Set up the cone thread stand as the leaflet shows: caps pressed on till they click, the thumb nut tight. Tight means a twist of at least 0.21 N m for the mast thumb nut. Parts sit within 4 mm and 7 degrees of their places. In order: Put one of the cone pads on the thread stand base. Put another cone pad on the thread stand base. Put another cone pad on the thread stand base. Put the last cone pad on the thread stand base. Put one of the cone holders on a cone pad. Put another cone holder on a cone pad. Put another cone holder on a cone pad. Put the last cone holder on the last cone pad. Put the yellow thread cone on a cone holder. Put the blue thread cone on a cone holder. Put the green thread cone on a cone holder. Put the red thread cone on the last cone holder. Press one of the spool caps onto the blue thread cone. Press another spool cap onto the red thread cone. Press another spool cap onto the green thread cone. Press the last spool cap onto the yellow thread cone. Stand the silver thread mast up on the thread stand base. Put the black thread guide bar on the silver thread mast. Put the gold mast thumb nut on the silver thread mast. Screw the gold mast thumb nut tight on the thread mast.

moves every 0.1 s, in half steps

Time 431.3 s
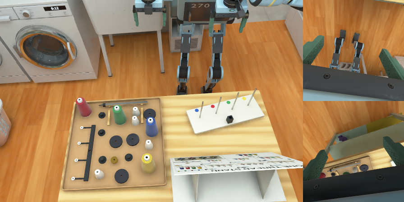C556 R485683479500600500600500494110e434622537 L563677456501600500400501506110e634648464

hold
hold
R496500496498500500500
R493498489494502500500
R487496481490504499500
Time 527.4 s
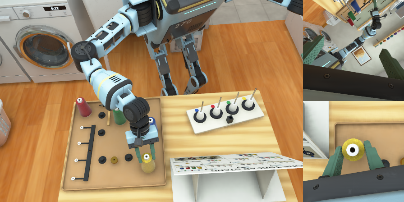C556 R478725337512587452403500476041e422673421 L629674415409538485480427434110e649673491

R500464500
R500474500
R500488500
hold
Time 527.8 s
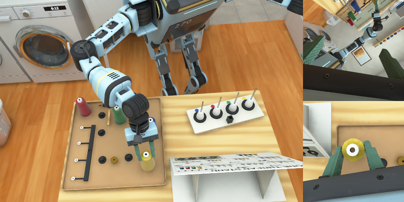C556 R478721337512587452403500476041e421671422 L629674415409538485480427434110e649673491

hold
R523490516
R548480534
R567470547
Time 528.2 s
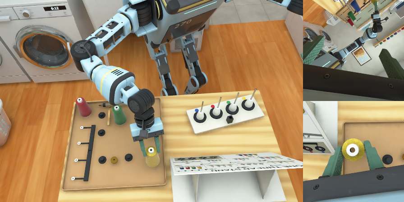C556 R485718342512587452403500476041e422671421 L629674415409538485480427434110e649673491

R578466554
R584464557e530482480
R582466559e532476480
R582466559500500500500
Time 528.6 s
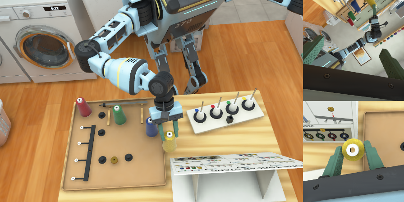C556 R503711354512587452403500476041e428667418 L629674415409538485480427434110e649673491

R582466559
R582466559
R582466559
R584464559e562472477 Le500502500
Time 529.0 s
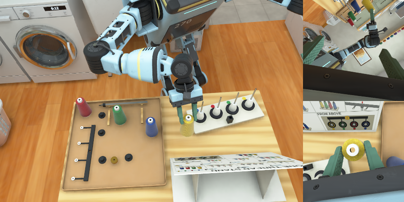C556 R521703367512587452403500476041e438664412 L629674415409538485480427434110e649673491

R582466557e568466479
R582466559500500500500
R582466559
R582466559
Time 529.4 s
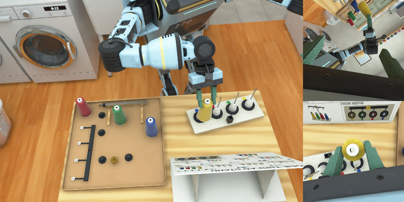C556 R538696380512587452403500476041e454657408 L629674415409538485480427434110e649673491

R582466557498500500500
R582464559e586466499
R582466559e586466505
R582466557e588472509
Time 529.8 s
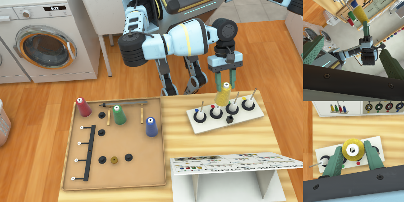C556 R556689393512587452403500476041e472651407 L629674415409538485480427434110e649673491

R582466559e591472515
R582464557e587472521
R582466559e588474527
R582466559498500498500e586474533
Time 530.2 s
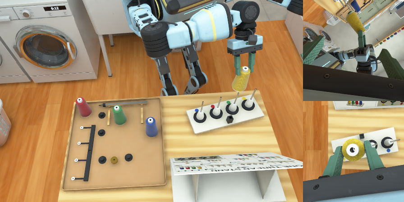C556 R574681405512587452403500476041e492645412 L629674415409538485480427434110e649673491

R582472559e587476539
R578500554
R567530547
R540550527
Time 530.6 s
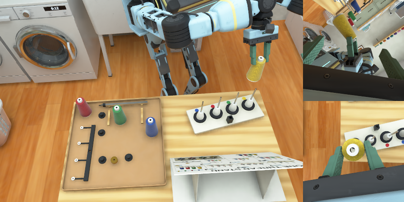C556 R590683416512587451403500476041e509643419 L629674415409538485481427434110e649673491

R517552511
R504536502
hold
hold
hold
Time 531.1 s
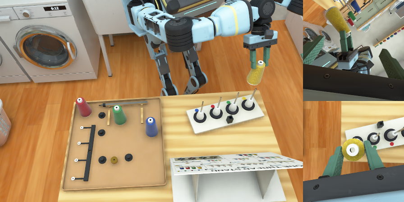C556 R591689417512587451403500476041e512647419 L629674415409538485480427434110e649673491

R506500476502500500500
R512502455504500498500
R509512457
R506526470
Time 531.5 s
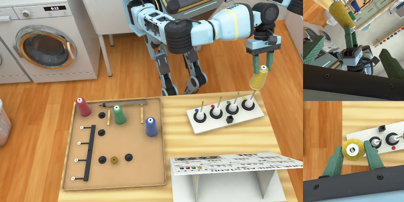C556 R593691410513588453403501476041e511649418 L629674415409538485480427434110e649673491

R503552486
R502578496
R500596500
R500598500
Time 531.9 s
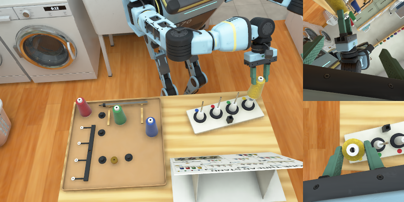C556 R593706408513587453403501476041e512657416 L629674415409538485480427434110e649673491

R500580502
R500560502
R500544500
R500534500e498514498
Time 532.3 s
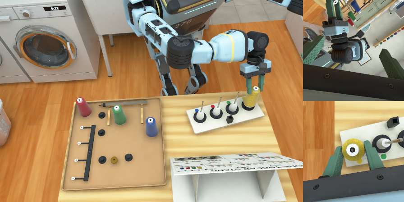C556 R593721408513587453403501476041e512665415 L629674415409538485480427434110e649673491

R500518500e500502500
hold
hold
hold
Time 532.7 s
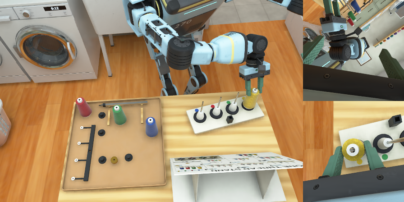C556 R593723408513587453403501476041e513665415 L629674415409538485480427434110e649673491

R500500500500500500517
hold
hold
hold
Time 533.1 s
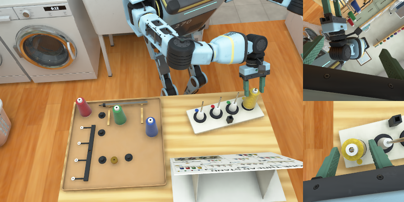C556 R593723408513587453403501476058e513665415 L629674415409538485480427434110e649673491

R498498504
R494480520
R487458535500500500504
R474440528498500502500
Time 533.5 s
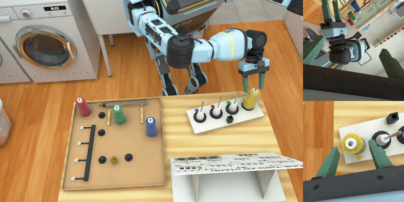C556 R592719412513587453403502476060e512663415 L629674415409538485481427434110e649673491

R455436513
R428462498498500502500
R402490490
R393506488
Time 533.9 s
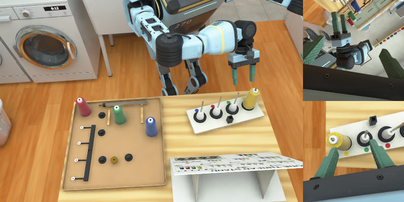C556 R577710413512586451403500476062e500657411 L629674415409538485481427434110e649673491

R391506487e400496474
R391508487502500502500e393496480
R391508485e395500488
R393508482
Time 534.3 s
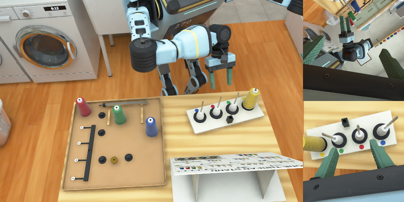C556 R554711410512586451403500476062e477657406 L629674415409538485481427434110e649673491

R393508478
R396508472502500500500
R396506468
R399506462e379510533
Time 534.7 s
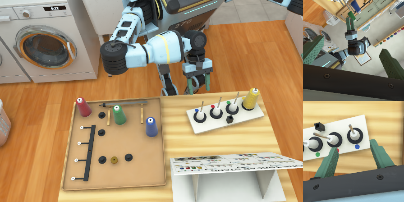C556 R531713404513586451403500476062e451661408 L629674415409538485481427434110e649673491

R401506458
R403504454
R404506450
R406506446
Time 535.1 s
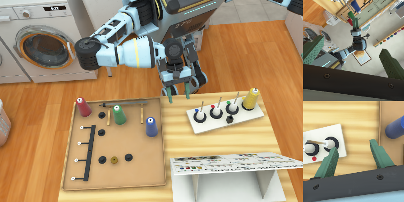C556 R509714394512586451403500476062e426665419 L629674415409538485481427434110e649673491

R408506445
R408506445502500500500
R412506447
R425504454
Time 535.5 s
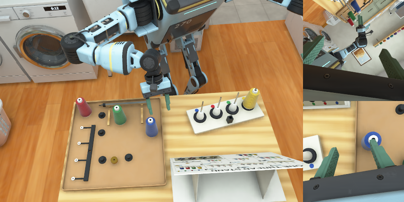C556 R489715382512587452403500476062e410670433 L629674415409538485481427434110e649673491

R443504465
R469502482
hold
hold
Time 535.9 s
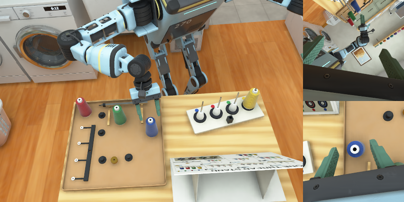C556 R481716378512587452403500476062e406671437 L629674415409538485480427434110e649673491

hold
R500500500
hold
R500514500
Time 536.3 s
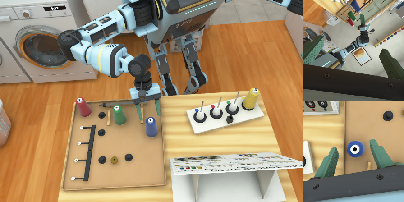C556 R481716378512587452403500476062e406671437 L629674415409538485480427434110e649673491

R500540500
R500558500
R500556500
R500542500
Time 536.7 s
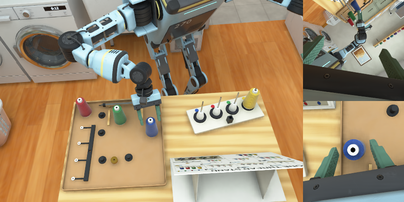C556 R481727377512587452403500476062e406673437 L629674415409538485480427434110e649673491

R500520502
hold
hold
R500500500500500500460
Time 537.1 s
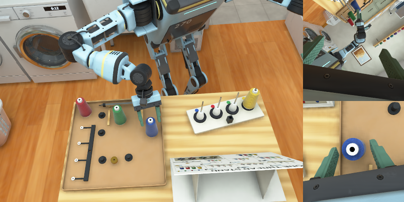C556 R481728378512587452403500476062e406673437 L629674415409538485480427434110e649673491

R500500500500500500460
R500500500500500500460
R500500500500500500460
R500496500500500500490
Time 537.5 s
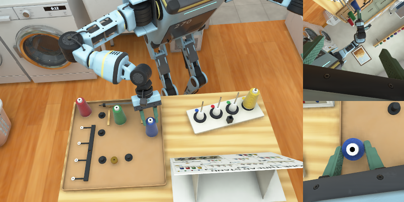C556 R481728378512587452403500476041e406673437 L629674415409538485480427434110e649673491

R500484498500500500490
R500470498500500500490
R500464500
R502466500
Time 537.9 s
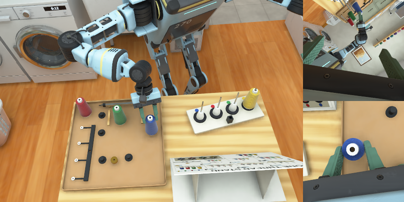C556 R481722377512587452403500476041e406673437 L629674415409538485480427434110e649673491

R500480500
R500494500
hold
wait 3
R517488519
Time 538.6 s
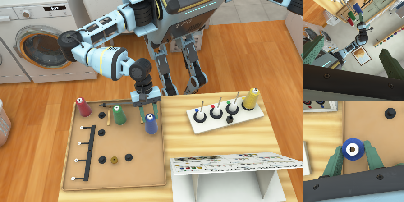C556 R481721377512587452403500476041e406672437 L629674415409538485480427434110e649673491

R533474539e509486485
R548464552e520482473
R558458559e531478462
R568456559e544474455
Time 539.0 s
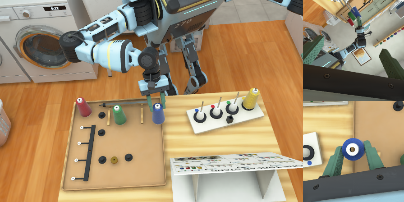C556 R491714388512587452403500476041e410669432 L629674415409538485481427434110e649673491

R572452554498500500500e556464448
R577454546e571458443
R579452538
R584452533
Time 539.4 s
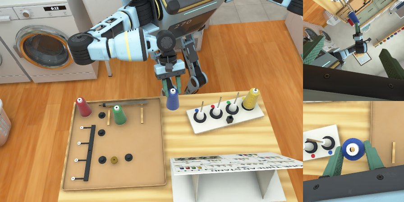C556 R508704398512586451403500476041e425661420 L629674415409538485480427434110e649673491

R586454525500500500500
R589456517
R585456511e594456473
R572462508e577462484
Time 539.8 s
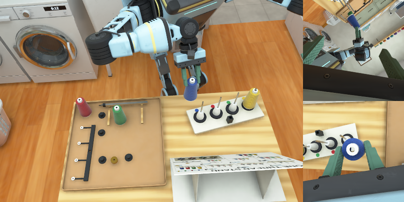C556 R527694403512587452403500476041e446651412 L629674415409538485480427434110e649673491

R554474504e559476491
R530486502e530486496
hold
hold
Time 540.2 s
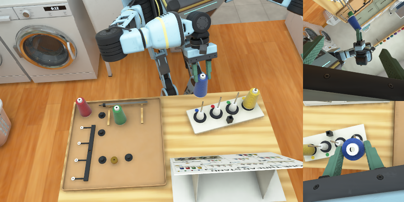C556 R534690403512587452403500476041e453647411 L629674415409538485481427434110e649673491

hold
R506500474
R512500451500500498500
R512508451
